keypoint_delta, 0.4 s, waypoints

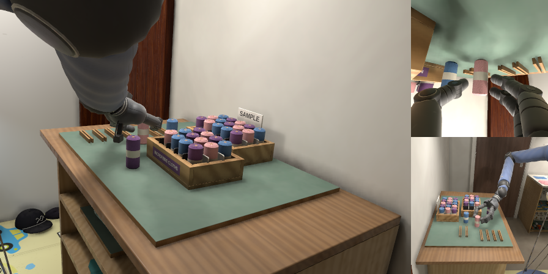R -168 265 992, 20 47 86, -97 0 23, 46, tips 0 -35 177, 15 33 178, -15 33 178. Base. Camera 339, 2 28 96, 100 -8 0

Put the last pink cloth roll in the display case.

R500475502496508497504509495t500501500i500499500m500499500 B500500500
